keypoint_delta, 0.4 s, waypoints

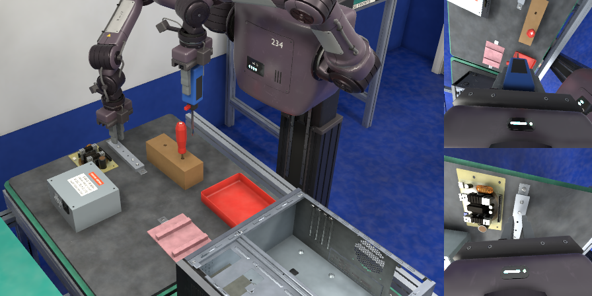R -307 1130 1521, 0 100 0, 59 0 81, 17. L -60 816 1327, -1 100 -2, 56 2 83, 42. Base. Camera 1183, 1 61 79, 100 -2 0

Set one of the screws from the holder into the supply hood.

R500512506499500500499500500 L500499500494500491505500507 B500500500
